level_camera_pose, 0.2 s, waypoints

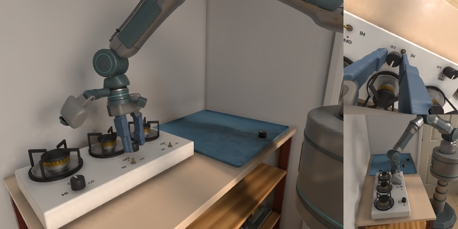R -133 278 605, 14 98 -10, -60 0 -80, 33. Base. Camera 387, -1 28 96, 100 3 0
R467570401514598490440500420033 B500500500

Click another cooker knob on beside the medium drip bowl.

R461569399513599490441500419029
